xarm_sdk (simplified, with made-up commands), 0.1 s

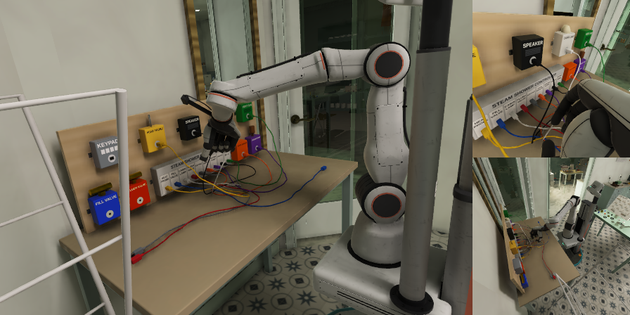R 596 147 181, 39 18 -90, 43 -90 0, 16, tips 24 40 155, 24 94 157, 9 62 105, -14 58 93, -30 56 85. Base. Camera -161 821 485, 65 -70 -30, -75 -65 -10
arm.set_servo_cartesian([595.7, 146.6, 180.6, 179.7, -25.5, 25.7])
arm.set_gripper_position(101)
arm.move_thumb(23.8, 40.1, 154.8)
arm.move_index(24.4, 93.6, 156.6)
arm.move_middle(9.2, 61.7, 104.7)
arm.move_ring(-13.8, 57.5, 93.4)
arm.move_little(-30.5, 55.6, 84.7)
base.move(0.0, 0.0, 0.0)

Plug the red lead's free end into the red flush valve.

arm.set_servo_cartesian([574.4, 119.8, 146.9, 179.6, -24.4, 29.7])
arm.set_gripper_position(103)
arm.move_thumb(23.8, 40.2, 154.8)
arm.move_index(24.1, 93.3, 157.0)
arm.move_middle(9.2, 62.1, 104.3)
arm.move_ring(-13.8, 57.8, 93.4)
arm.move_little(-30.2, 55.8, 84.7)
base.move(-0.1, 0.0, 0.0)
